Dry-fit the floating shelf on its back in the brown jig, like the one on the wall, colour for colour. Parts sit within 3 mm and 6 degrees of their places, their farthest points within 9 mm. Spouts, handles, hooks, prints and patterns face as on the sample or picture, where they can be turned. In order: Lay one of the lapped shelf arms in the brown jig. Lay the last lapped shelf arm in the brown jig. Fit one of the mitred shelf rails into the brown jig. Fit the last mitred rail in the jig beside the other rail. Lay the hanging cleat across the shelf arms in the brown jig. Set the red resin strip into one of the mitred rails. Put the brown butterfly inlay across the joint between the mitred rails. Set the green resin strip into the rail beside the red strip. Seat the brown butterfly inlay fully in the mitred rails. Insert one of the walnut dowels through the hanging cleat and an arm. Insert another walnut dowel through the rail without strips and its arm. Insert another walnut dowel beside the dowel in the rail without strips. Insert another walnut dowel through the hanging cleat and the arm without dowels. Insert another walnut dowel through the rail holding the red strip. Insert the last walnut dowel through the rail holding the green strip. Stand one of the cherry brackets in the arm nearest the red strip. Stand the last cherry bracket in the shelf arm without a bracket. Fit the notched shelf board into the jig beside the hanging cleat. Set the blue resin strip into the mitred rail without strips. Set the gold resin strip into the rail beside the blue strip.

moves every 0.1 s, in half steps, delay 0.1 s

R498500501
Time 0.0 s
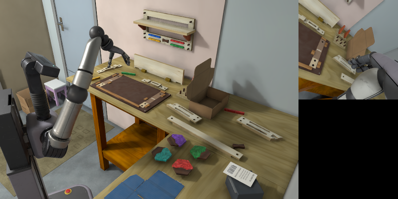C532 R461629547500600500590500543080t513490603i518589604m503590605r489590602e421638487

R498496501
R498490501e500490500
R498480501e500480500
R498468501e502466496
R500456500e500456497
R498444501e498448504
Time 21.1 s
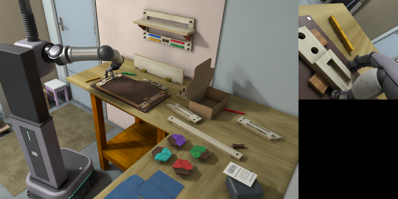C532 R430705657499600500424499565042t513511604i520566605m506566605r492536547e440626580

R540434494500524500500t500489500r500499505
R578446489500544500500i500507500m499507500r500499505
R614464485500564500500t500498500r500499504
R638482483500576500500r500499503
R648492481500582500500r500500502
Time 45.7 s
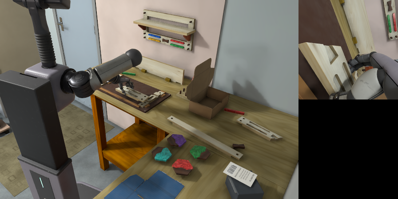C532 R468697596538592490562482577052t513507605i519572605m505572605r491536546e481616538

hold
R498506501499500498500
R498514501498502497500
R498518501
R498520501
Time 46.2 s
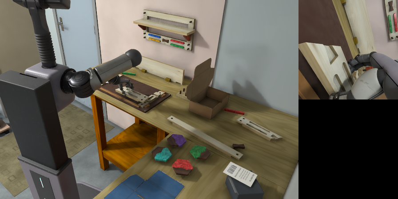C532 R468698596539592490562482577052t512507605i519572605m505572605r491536546e480617539

R497520500
R497520500
R497520500
R499518498
R498512497
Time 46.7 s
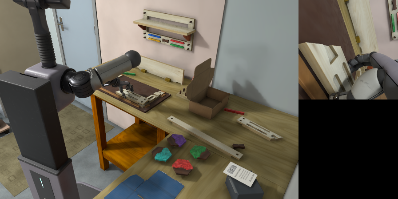C532 R468702596539591489562482576052t512507605i519572605m505572605r491536546e480619541

R497506492
R497504490
R498504487498500501500e507508493
R500506493492500506500
R500508497486500512500t504533493m500483496
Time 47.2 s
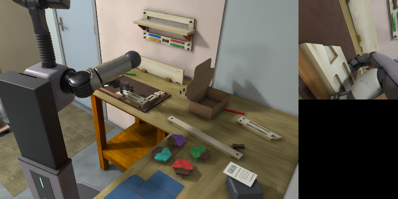C532 R468703595539592489562483576052t512508604i519572605m505572605r491536546e480620541

R503510500480500517500
R502510503478500518500
R502510503483500514500
R500510503
hold
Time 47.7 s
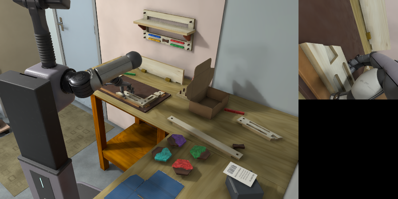C532 R468705596528593477564499577052t512507604i519572605m506572605r491536546e481620540

hold
R499506498499498498500
hold
R499506498
hold
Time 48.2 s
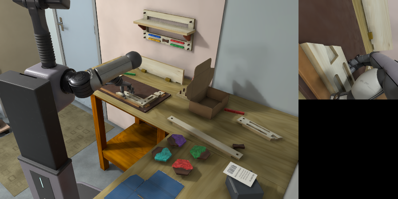C532 R468705596528593476563500577052t512507604i519572605m506572606r491536546e481620540

Rt504525496i499486499m500487498
R499508498t501509500i500495500m500496500
Rt500499500i500501500m500501500
Rt500498500i500502500m500502500
R499502498t501497500i500503500m500503500
R500484497t501495500i500504500m500504500
R502462496t502486499i500512499m500512499r500499504
R511426495504500502500t502483498i500513499m500514499r501498505
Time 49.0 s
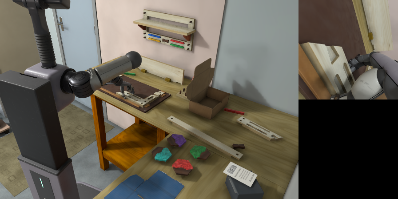C532 R468705596528593476563500577059t511504604i519576605m505576606r491536546e481620540

R522398489507502507500t501489499i500508500m500509500r501498506e529456433
R544376483510504515500t501496500m500503500r500499505e545456394
R568364474515506521500r500500504
R584356470517506524500t500502501
R590354468519504523500i501501500
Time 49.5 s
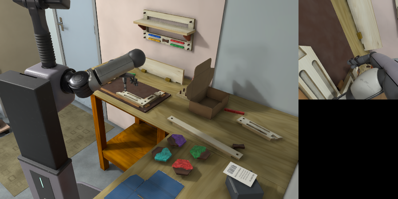C532 R476683593520596482565501576080t513490603i519586605m506588605r492534554e488611519

R592354467518502522500
R593356468517500517500
R594358467515498514500e510518407
R597358468513498511500e505518428
R597362468511496509500
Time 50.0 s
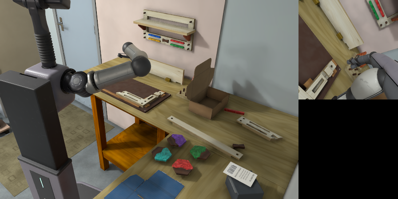C532 R495655587507600493566500575080t513491604i520587605m506588605r492534555e492612496

R591368470509494506500
R575388474508494501500
R557412479506494501500
R535446487
hold
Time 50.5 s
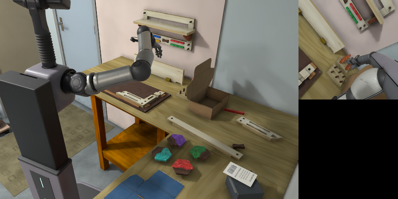C532 R510633582504600499563498578080t513491604i520588605m506588605r492534555e491612492

hold
R500496500
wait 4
R497500502
hold
hold
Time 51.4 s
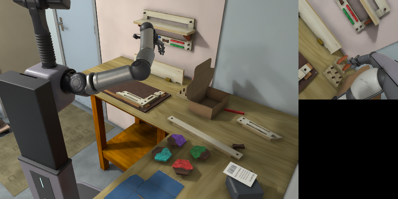C532 R512630581503600500562498578080t513491604i520588605m506588605r492534555e491611492

hold
hold
B503495497
B509486492
B515476487
B520467482
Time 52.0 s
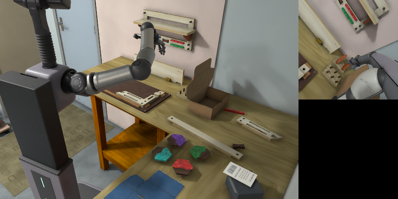C532 R517629580504600500564498577080t513491604i520588605m506588605r492534555e497611490

R508504501 B525459477
B529453473
B532448470
B533445469
B534444469
